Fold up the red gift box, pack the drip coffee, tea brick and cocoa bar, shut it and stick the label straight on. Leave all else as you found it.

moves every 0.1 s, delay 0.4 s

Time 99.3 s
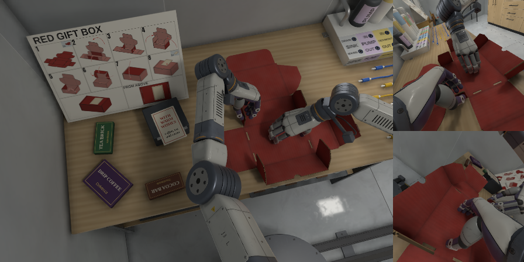C568 R578727333499600501403499476081t516498624i520592625m504595625r487595621l472595607e671676302 L542715348508594467403500477009t515467624i521441625m504444625r488445622l472443609e511665282

Lt501494498i500503499m500502499r500504499l500503500
Lt502486495i499505497m501504498r500503498
Lt503478491i499509495m501506496r501504498
Lt502479491m501506496r501504498
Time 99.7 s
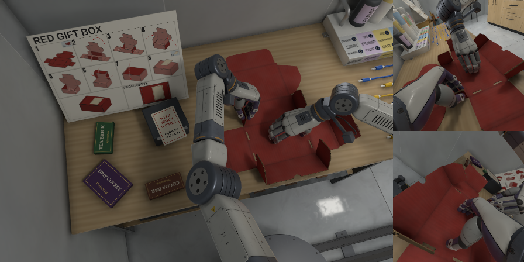C568 R578727333499600501403499476081t516498624i520592625m504595625r487595621l472595607e671676302 L542715348508594467403500477001t515464625i521447626m504448626r488448622l472447609e511665282

Lt502478491i500509496m500508496l501502499
hold
hold
L500503502
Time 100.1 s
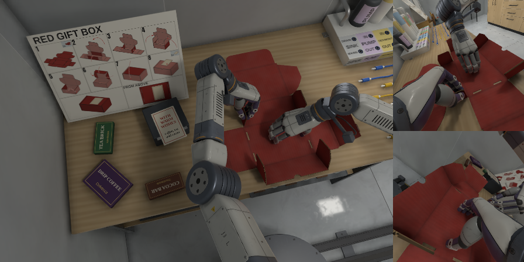C568 R578727333499600501403499476081t516498624i520592625m504595625r487595621l472595607e671676302 L542716348508594467403500477000t515462624i520449624m504449625r488449622l472449610e511665282

L500504502
L500504500501499500500
L500504498503499501500
L500503493506499502500
L502503489508500503500e475518475
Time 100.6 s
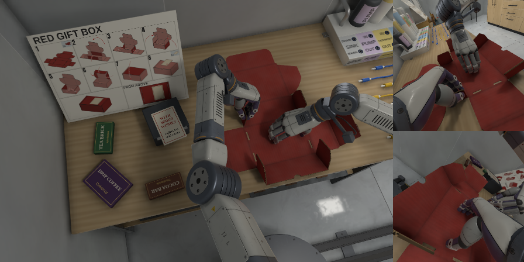C568 R578727333499600501403499476081t516498624i520592625m504595625r487595621l472595607e671676302 L543716348508594467403500478000t515462624i522449624m503449625r488449622l472449609e511665282

L503503485511500503500e472521470
L504505482512500503500
L504507480514499503500
L505510478515499503500
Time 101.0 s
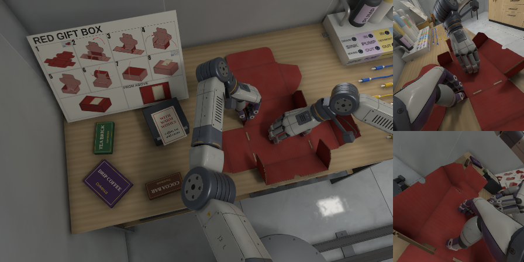C568 R578727333499600501403499476081t516498624i520592625m504595625r487595621l472595607e671676302 L543715346506597475403500477000t515462624i521449624m503449625r488449622l472449609e506669277

L505513478515500504500
L505516478514500504500i499508497
L504518480514500504500
L504521482513500503500
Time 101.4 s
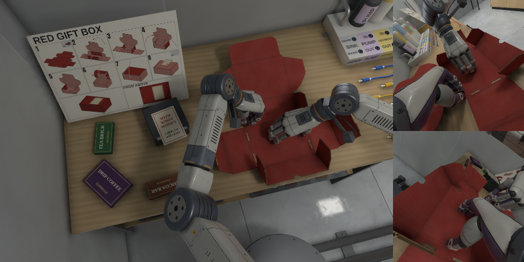C568 R578727333499600501403499476081t516498624i521592625m504595625r487595621l472595607e671676302 L544715341502600494403500477000t514462624i521449624m503449625r488450622l472450609e496676265

L503522485513500503500t505479491l499501500
L502522487512500503500
L500521490510499503500
L500520493508499502500
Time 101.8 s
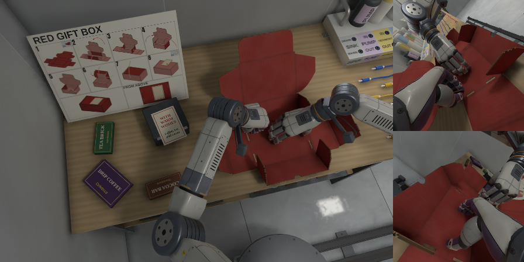C568 R578727333499600501403499476081t516498624i520592625m504595625r487595621l472595607e671676302 L546718335496599515403500477000t513461624i522448625m503449625r488450621l473450609e490682253

L499517496506500501500
L499514497504500501500
Lt505479492i498510496l500502500
L498509500
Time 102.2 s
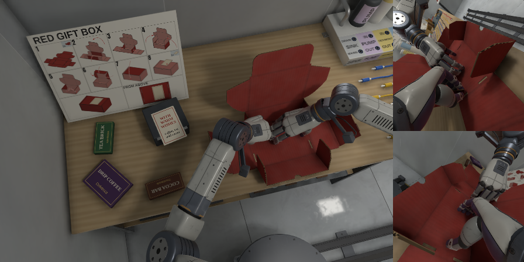C568 R578727333499600501403499476081t516498624i520592625m504595625r487595621l472595607e671676302 L547723331493595530403500477000t514461623i522448625m503449625r488450621l472450609e488686244

hold
hold
hold
L498511500499499500500t507471486i500515493m501509496r501504498l501501499
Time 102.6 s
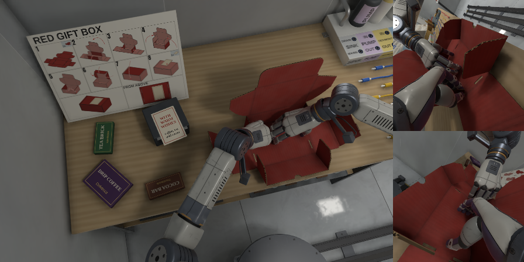C568 R578727333499600501403499476081t516498624i520592625m504595625r487595621l472595607e671676302 L547725330492593535403500477000t514461624i520448625m503449625r488450621l471451610e487687241

L498516499t507469484i500516492m502510495
L498519498499498500500t507467483i499517492m502511495
L497517499
L497516500
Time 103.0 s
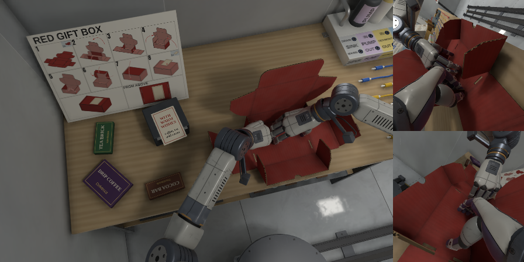C568 R578727333499600501403499476081t516498624i520592625m504595625r487595621l472595607e671676302 L547725330492593535403500477000t514461624i521448625m503449625r488450621l472451610e487687241

L496517501t506467483r500503499l501501500
L496518500
L496519500
hold
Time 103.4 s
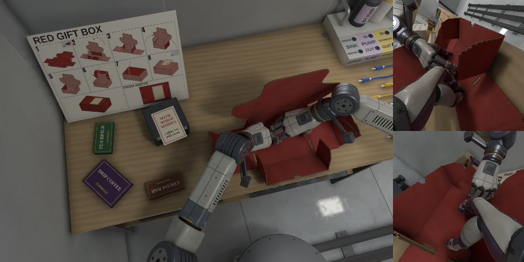C568 R578727333499600501403499476081t515498624i520592625m504595625r487595621l472595607e671676302 L547726330492593537403501476000t514461624i517449624m506450625r488450621l472451609e487688240

hold
R503506499t500512501i501494500m500497500r500492500l500495502 L496520501
R503493499498500498500t501525500i501488500m501494500
R502474497498500500500t502537498i500480500m501489501e510488505
R500454495498500504500t503537494i500479499m501487500r500495500l500495501
R501450491498502506500t502530491i500479497m500484499r500489500l500489500
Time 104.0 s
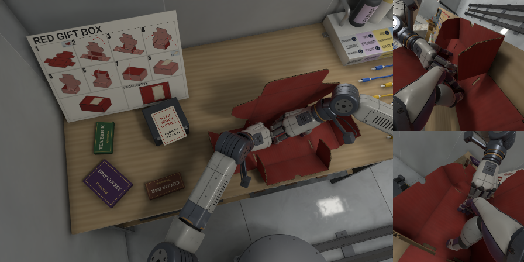C568 R578727333499600501403499476081t515498624i520592625m503595625r487595621l472595607e671676302 L548726330492592537403501476000t513461624i517450624m506450625r488450621l472451609e487688239

R501457488499505506500t499486502i501502500m500497500r500495500l500497500
R501475492499505504500m500496501r500495500l500498499
Rm500499501r500497500l500497500
Rl500496500
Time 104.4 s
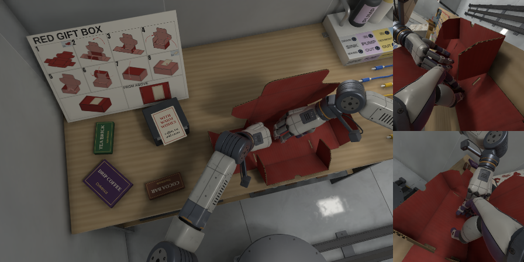C568 R579716330497600499403497476026t517536621i521571625m504583625r487586621l472587610e676672303 L548726330492593537403501476000t513462624i517450624m506450625r488451621l472452609e487688239

Rl500497500
R499501501500502500500
R499499495501508503500
R499498489501514505500
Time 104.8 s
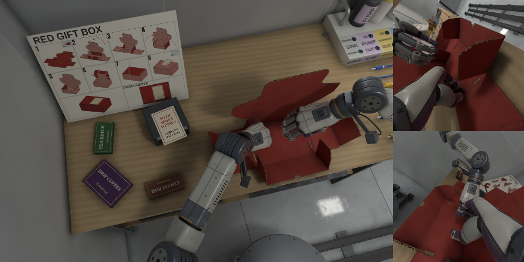C568 R579706327492600499402492481041t515520624i521575625m504578625r487579621l472582609e679671302 L548726330492593537403501476000t513462624i517450624m506450625r488451621l472452609e487688239

R499499484501518507500
R500500481501520507500
R500501480502520507500
R500502480502520507500
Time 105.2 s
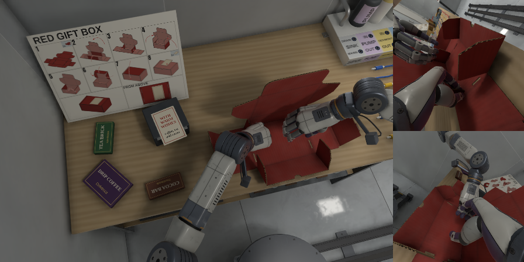C568 R579706325490599501401490487044t515518625i521576625m504577625r487577621l472579609e683671300 L548726330492593537403502476000t513462624i517450624m506450625r488451621l472452609e487688239

R500502480502519507500
R500502480501519507500
R500501480501520507500
R499501481502520507500
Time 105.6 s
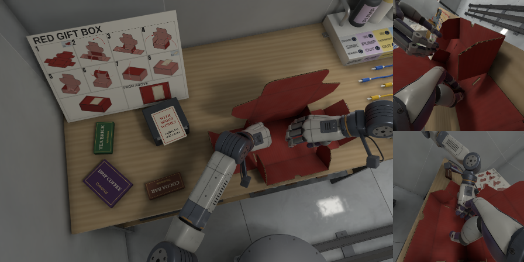C568 R579705318482598507402481511044t515518625i521576625m504577625r487577621l472579609e690676292 L548726330492593537403501476000t513462624i517450624m506450625r488451621l472452609e487688239

R499501481502520507500
R499502480502520507500
R500502481502520507500
R500505482502520506500
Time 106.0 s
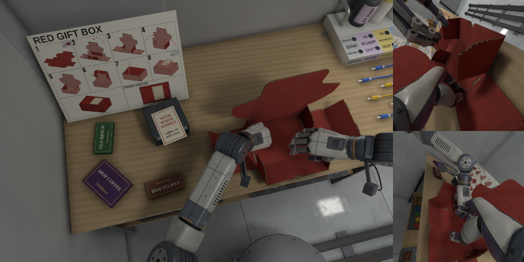C568 R579705309475596514410472534044t515518625i521576625m504577625r487577621l472579609e692685280 L548726330492593537403501476000t513462624i517450624m506450625r488451621l472452609e487688239

R500511485502518505500
R499522488501514504500
R498536497501508502500e500508466
R497543507500503501500e503502482
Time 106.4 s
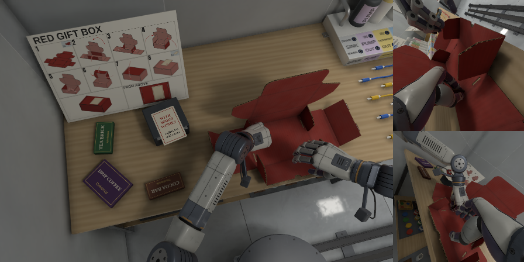C568 R579704301471593524425462555044t515518625i521576625m504577625r487577621l472579609e689697263 L548726330492593537403501476000t513462624i517450624m506450625r488451621l472452609e487688239

R495535520e500500501
R493519526e495500512
R493501525e493500518
R494490520e493499518
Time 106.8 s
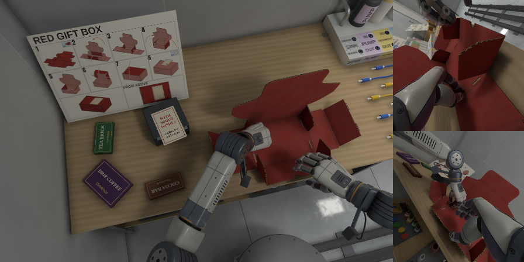C568 R579713297471591530437458565044t515518625i521576625m504577625r487577621l472579609e687701249 L548726330492593537403502476000t513462624i517450624m506450625r488451621l472452609e487688239

R496486516e494499517
R496486516e494498516
R496488516e494498516
R495489518t499502499e493498516
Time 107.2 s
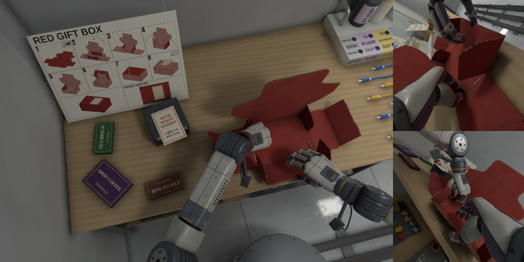C568 R577718305470591530437458565045t516517625i521576625m504577625r487577621l472579609e685701254 L548726330492593537403501476000t513462624i517450624m506450625r488451621l472452609e487688239

R495491519t498503499e493497516
R495493520e493497516
R494495520t498505499e494497516
R494496518t498507499
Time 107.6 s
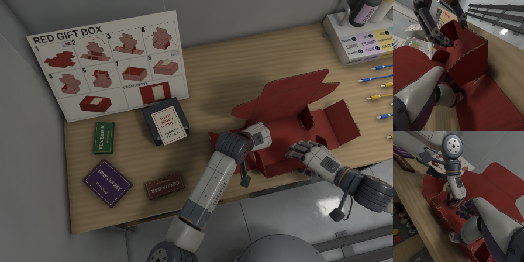C568 R576713310470591530437458565046t516515625i521576625m504577625r487577621l472579609e683700260 L548726330492593537403501476000t513462624i517450624m506450625r488451621l472452609e487688239

R496498513
R498500508t498509500
hold
Rt498509500
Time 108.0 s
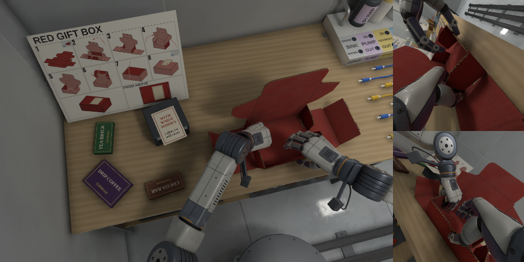C568 R575710316470591530437458565048t516513624i521576625m504577625r487577621l472579609e681700266 L548726330492593537403501476000t513462624i517450624m506450625r488451621l472452609e487688239

hold
Rt499508499
hold
L495520499498500501500
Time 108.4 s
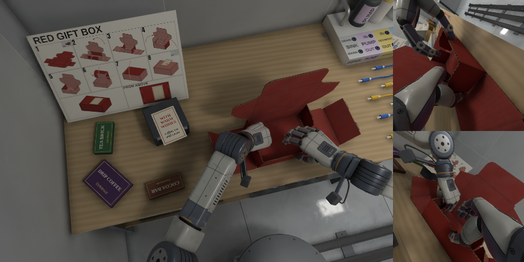C568 R574710318470591530437458565046t515516625i521576625m504577625r487577621l472579609e681699267 L548726330492593537403501476000t513462624i517450624m506450625r488451621l472452609e487688239

L496519499501500503500
L496519498506500505500
L496520498509500507500
Rt499506499 L496519498510500507500
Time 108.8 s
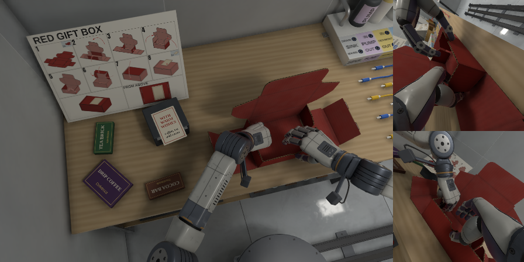C568 R574710318470591530437458565044t515517625i521576625m504577625r487577621l472579609e681699267 L548726330492593537403502476000t513462624i517450624m506450625r488451621l472452609e487688239

L496519498510500507500
L496519499510499507500
L496519498510499507500
L496519499510499507500
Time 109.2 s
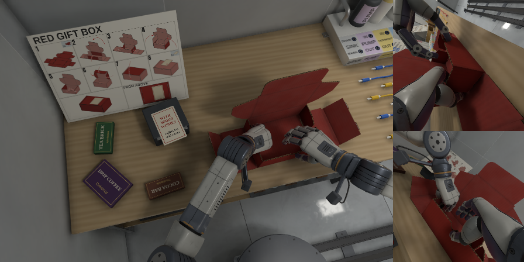C568 R574710318470591530437458565043t515518625i521576625m504577625r487577621l472579609e681699267 L548726330488587547403500476000t513462624i517450624m506450625r488451621l472452609e487689235

Rt500505499 L496519499510500507500
L496519499510500507500
Rt500504499 L496518499507500505500
Rt499503499
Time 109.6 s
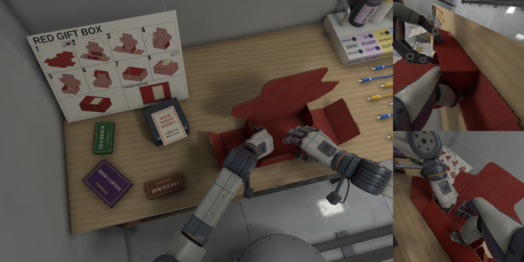C568 R574710318470591530437458565043t515518624i521576625m504577625r487577621l472579609e681699267 L548726330482578560403497476000t513462624i517450624m506450625r488451621l472452609e487692229

hold
Rt499501500
hold
Rt499501500
